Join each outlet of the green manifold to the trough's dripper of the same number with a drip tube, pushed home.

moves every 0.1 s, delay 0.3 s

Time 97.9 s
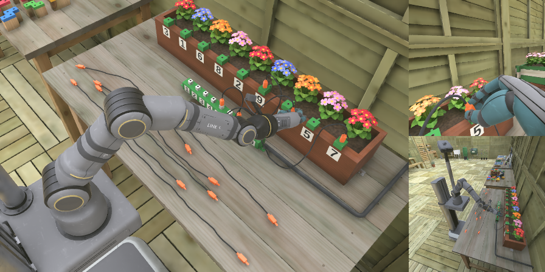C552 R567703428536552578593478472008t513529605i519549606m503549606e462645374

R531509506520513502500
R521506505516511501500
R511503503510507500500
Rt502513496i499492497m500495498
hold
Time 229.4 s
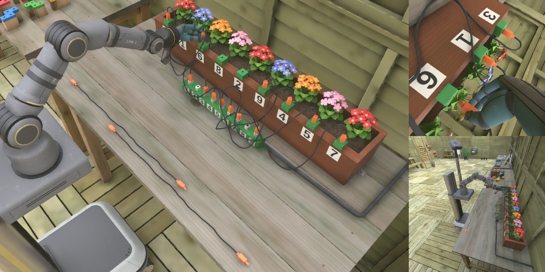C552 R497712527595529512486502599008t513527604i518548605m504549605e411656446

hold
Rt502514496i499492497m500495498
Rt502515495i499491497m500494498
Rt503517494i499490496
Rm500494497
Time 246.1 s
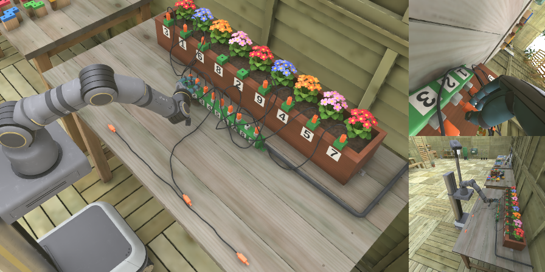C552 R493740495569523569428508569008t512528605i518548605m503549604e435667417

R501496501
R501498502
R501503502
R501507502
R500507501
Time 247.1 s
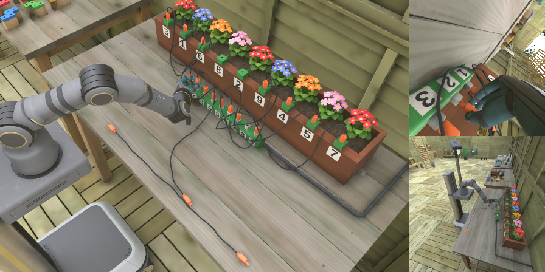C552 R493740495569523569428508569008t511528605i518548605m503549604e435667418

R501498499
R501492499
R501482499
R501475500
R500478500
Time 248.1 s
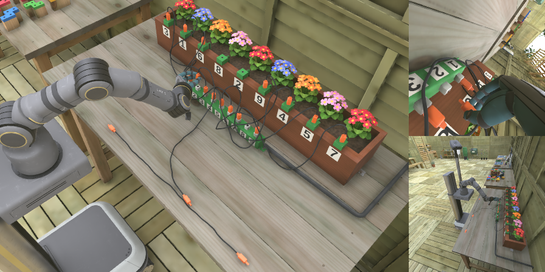C552 R493733495569524568428508569008t514527605i518548605m504548605e432662417

R500516501497503496500
R500519501
R500516500
R500513499500501500500
R500512499501500501500
R500508499502500502500
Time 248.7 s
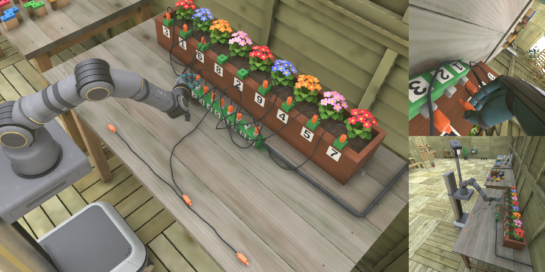C552 R493736495571523567430511570008t514527605i518548605m504548605e433663418

hold
hold
hold
R501499499498500499500
R501495499497500498500
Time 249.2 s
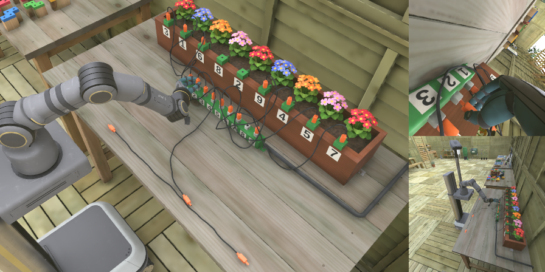C552 R493740495571523567430510571008t513527605i518548605m504548605e434666418

R501495498
R500497498
R500502498
R500506499e503505496
R500507499
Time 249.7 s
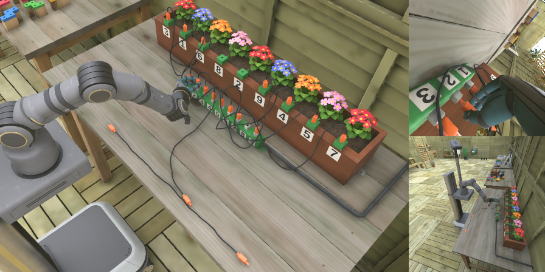C552 R493740495571523566430512571008t514527605i518548605m504548605e434665418

hold
hold
hold
R501505499
hold
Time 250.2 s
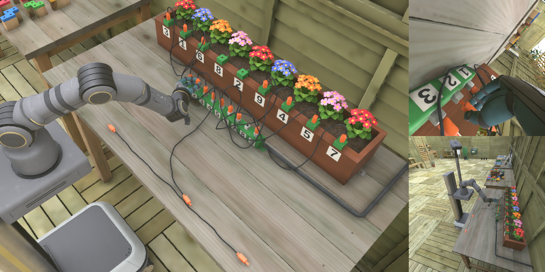C552 R493740495571522566430513571008t513528605i518548605m504548605e434666417

R501506499
hold
hold
hold
hold
R501498499
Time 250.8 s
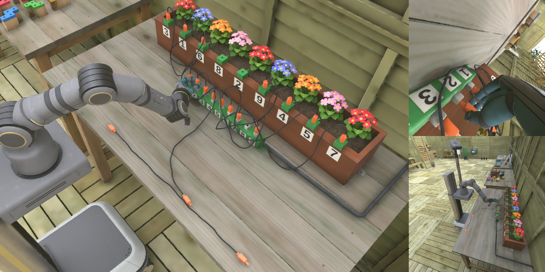C552 R493740495571522566430513571008t512528605i518548605m504548605e434666417

R501491499t507517493i499489495m500495497
R501481499
R500474500
R500477500t502517494m500497498
hold
Rt500516495i498487495
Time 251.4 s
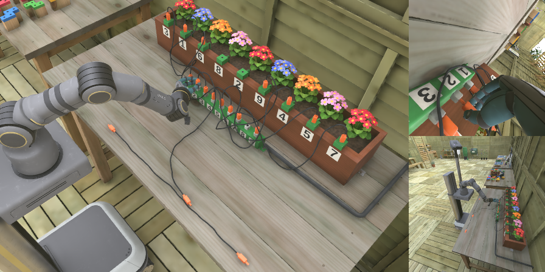C552 R493739494571523566431513571008t515528604i518549605m504548605e433664416

hold
hold
hold
R500508502499502495500
R501516504498503490500t499516494i501488496m500497499
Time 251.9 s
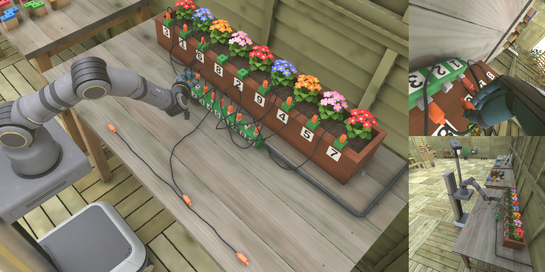C552 R493733494572523566431513571008t516528604i516550605m504547604e431661416

R501520504
R501517502499502494500
R500511501
hold
hold
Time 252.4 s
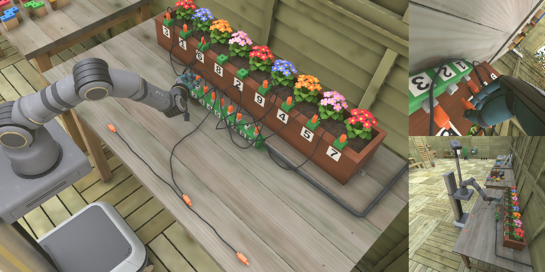C552 R494736495574519564433519572008t515529604i517550606m504548604e432663417

hold
hold
R499501499t499515494i500487495
hold
R499502499
R499503500
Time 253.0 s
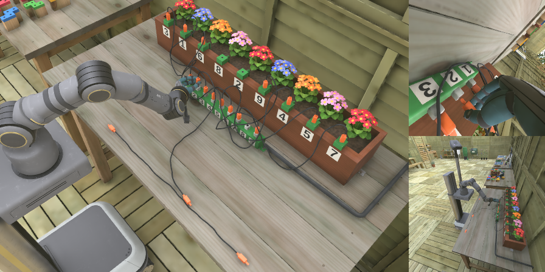C552 R494739495575517563434520573008t515529604i517550606m504548605e433664417

R500505500501500501500
R500506500502500502500
R500505499
hold
R501504499t504516495i499489496m500494498
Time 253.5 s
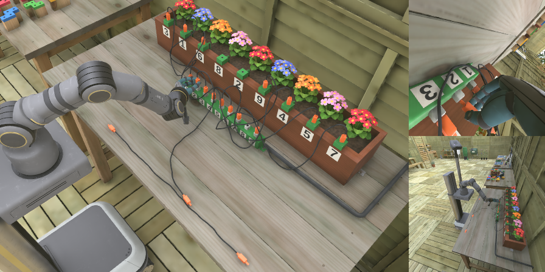C552 R493740495575517563434520573008t512528604i518549605m504549605e434665417

hold
R501503499
hold
R501502499t506516494m500494497
R501496499
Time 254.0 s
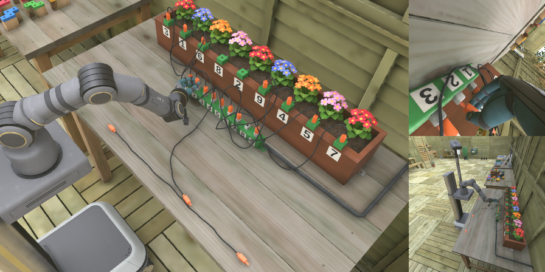C552 R493741495575517564434518573008t510528604i517548605m504550605e434666417

R501491499500501501500
R501491500502504503500
R500493502504509506500
R500497503505512509500
R500499503505514510500
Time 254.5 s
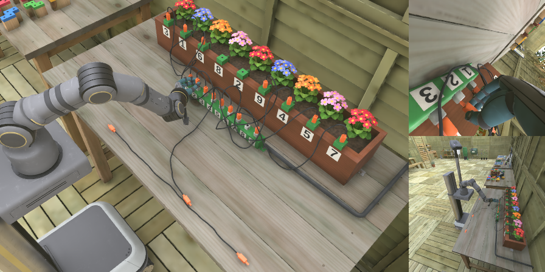C552 R493740495575517564434518573008t512528604i517549606m504549605e434665417

R500500503506515510500
R500500502506515510500
R500500501504511507500
hold
R500500500
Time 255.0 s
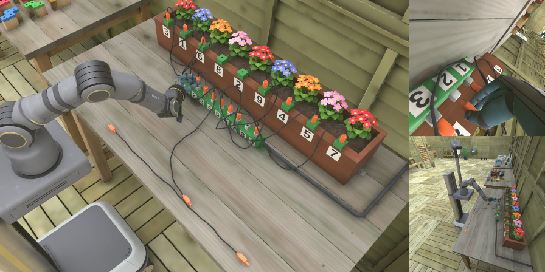C552 R493739496581522554443508582008t513528604i517549606m504549605e433663417

hold
hold
hold
R500501500502500499500
R501502499503500498500
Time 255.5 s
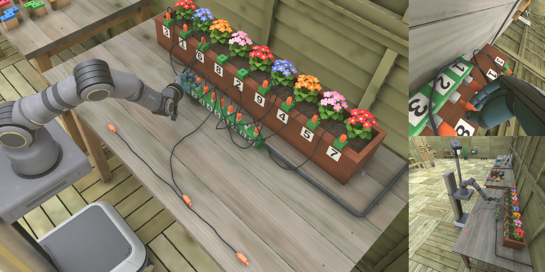C552 R493739496585526546453500588008t513528604i517549606m504549605e433663417

R501503499
R501503499
R500503500
R500504500
R500505500
R500506500501500500500
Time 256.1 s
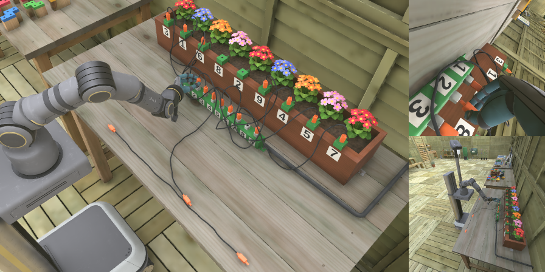C552 R494740496586523546453499588008t513528604i517549606m504549605e433664417

hold
R500504500
hold
hold
hold
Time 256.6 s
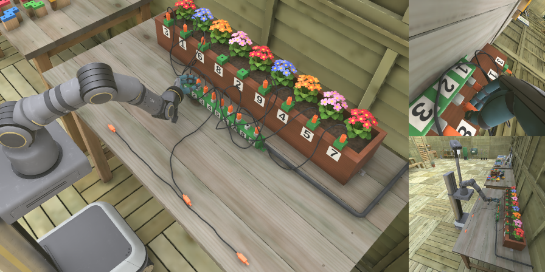C552 R494741496586522546453498588008t513528604i517549606m504549605e434666417

R499504500502500501500t504519493i500487494m500494497
R499507500504500503500t505528488i500481491m500491496
R500511500505500503500t506529486i499480490
R501513499505500503500m500490496
R502515498t508529486m500490495
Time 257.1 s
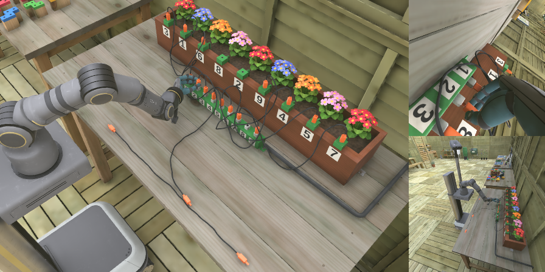C552 R493741496586522547453498588008t512528604i517548605m504549605e434666417

R503515497502500503500
R503514496
R504514496501500502500t508528487
R505514495
R505512495
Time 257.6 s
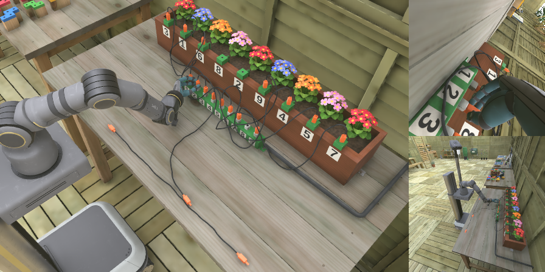C552 R493744496585521548452490587007t509529604i519548605m504550605e436670416

R503505498498501501500
R501497501496501500500
R500494502494501498500
R499494502492501497500
R499494502494500497500t509527487
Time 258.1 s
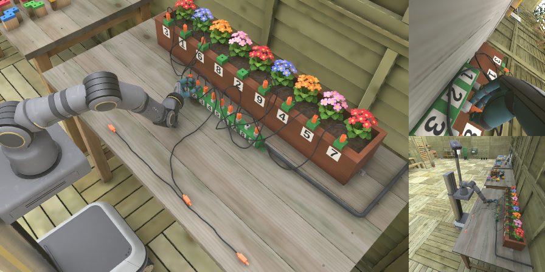C552 R493745495584521549452488587006t505531603i519549605m504551606e437672416

R500496501496500498500
hold
hold
Rt506528486m500490495
hold
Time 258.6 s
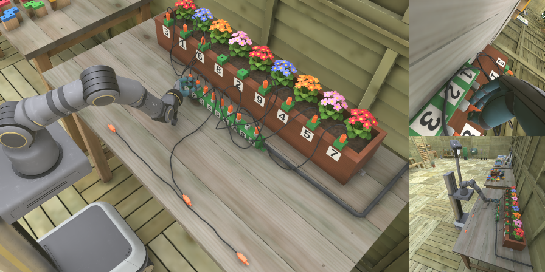C552 R493744496585523547453497588007t508530603i519549605m504550605e435668417

Rt504522491i497485494m500492497
Rt501508498i499495498m500497499
Rt500499500i501500500m500501500
Rt500499500i501501500
Rt500499500i501502500m500502500
Rt500499500i500502500m500504500
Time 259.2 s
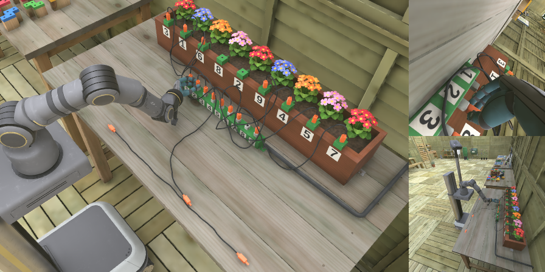C552 R493744496586523547453497588007t509530604i518549605m504550606e435668417

Rt500496500i500506500m500507500
Rt502489500i499511500m500514500
R499500501t503487500i499513500m499520500
Rt503490500i499509500m499520500
Rt502495500m499521500
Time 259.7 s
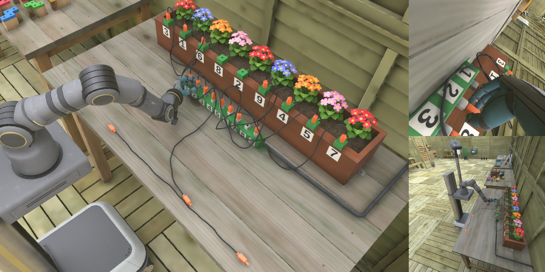C552 R493743496586522547453497588013t509526604i520552606m504551605e435667417

Ri499502500m499521501
Rm498522501
Rm498522501
Rm498523502
Rm499523502
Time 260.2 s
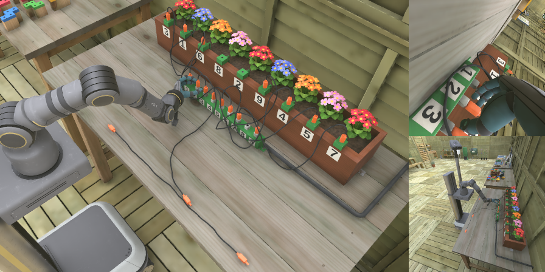C552 R494743494586522546453497588036t512513604i518565606m504559602e435667417

R496499507m499524502
hold
R494499507m499524501
R489498504
R482495501m499524500e497491494
R473491495498502502500e491480493
R467487488497506505500
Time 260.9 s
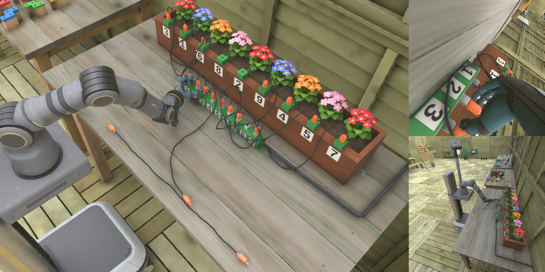C552 R494743494586522546453497588037t513514604i518565606m503563605e435667417

R464483482496511508500m499512499
R466482474494516511500m500498500
R472482468493518513500m501484500
R481483463493520514500m501482500
R491485459495520514500
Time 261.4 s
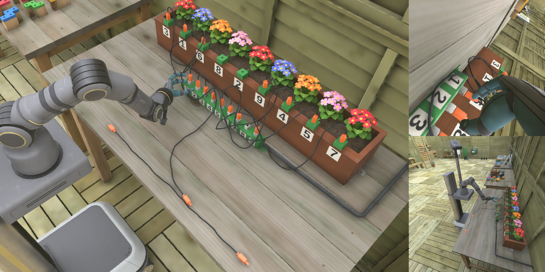C552 R484740491587527542457497590049t513513604i518565606m503585605e431659414

R500487456496521514500m500493500
R507489456497521514500
R512491456497522514500
R515492456498522514500
R516493456500522513500
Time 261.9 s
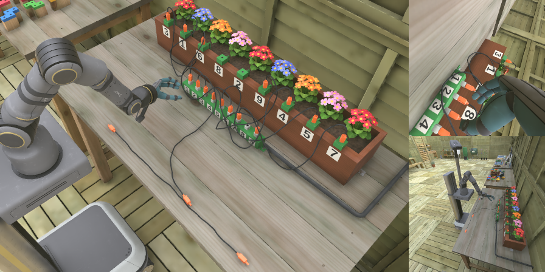C552 R477734475588545516483499599040t513513604i518565606m503566605e417643412

R517493456501522513500
R518494455502522513500
R519493456503521513500
R519494455504521514500
R519494455505520514500
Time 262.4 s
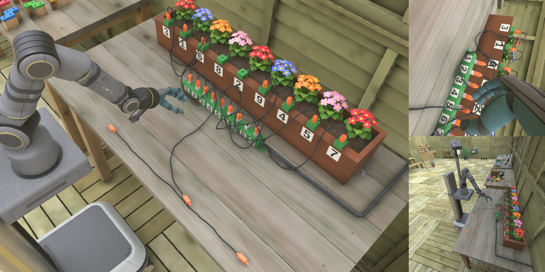C552 R482731459580560492510501600039t513513604i518565606m503565605e408636409

R520494455507520514500
R520494455508520514500
R520494454509519514500
R520494454510518514500
R519494453511517514500
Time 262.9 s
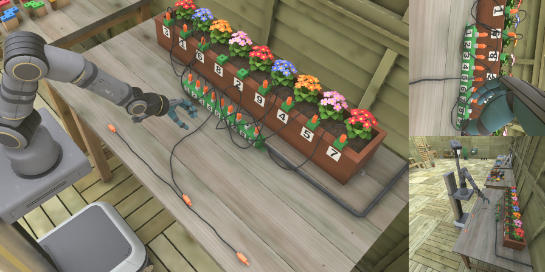C552 R490729439560576474540500592039t513513604i518565606m503565605e405634405

R519494454512517515500
R518493456513516515500e507515460
R516494463513514515500e508515467
R512495472512511513500e507513475
R508497484509507509500e506510485
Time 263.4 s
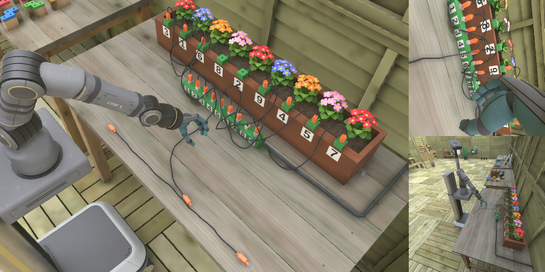C552 R497728421536589473562499579039t513513604i518565606m503565605e407637392

hold
hold
R500500500
hold
hold
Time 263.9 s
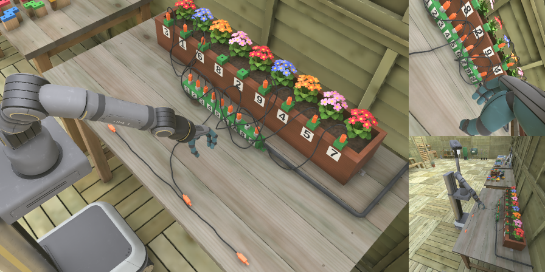C552 R501726410518597482573500569039t513513604i518565606m503565605e409642382

B500499500
B499492500
B497480500
B494466500
B492455500
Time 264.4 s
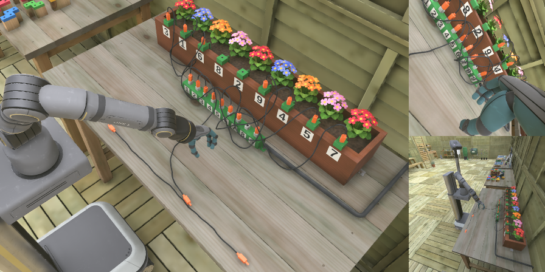C552 R501726410517597482573500569039t513513604i518565606m503565605e410642382

B491446500
B491441499
B490441499
B491444500
B492451500
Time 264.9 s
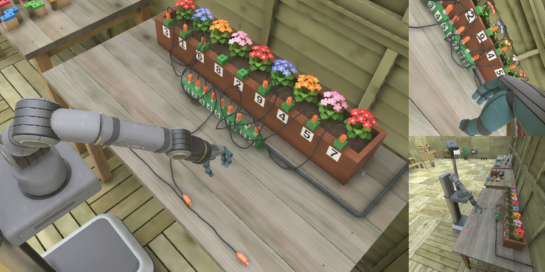C552 R511726394517597482573500569039t513513604i518565606m503565605e420642365

B494461500
B496474500
B498488500
hold
hold
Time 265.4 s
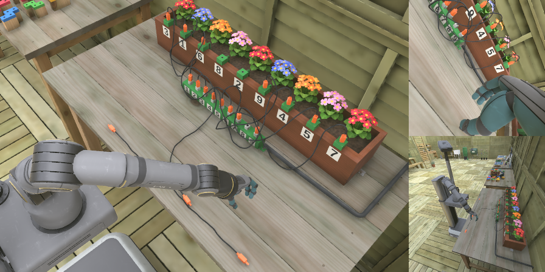C552 R528727368517597483573499569039t513513604i518565606m503565605e435642341

hold
hold
hold
hold
R500505493
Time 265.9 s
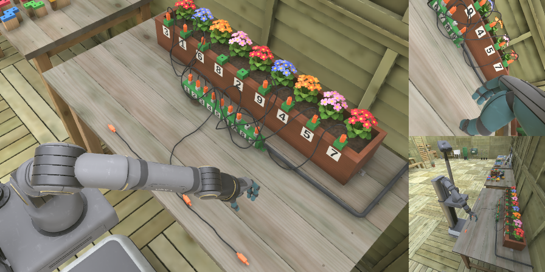C552 R528726367517597482573500569039t513513604i518565606m503565605e437642339

R500511485
R500520473
R501526465
R501531459
R501533456
R500533456
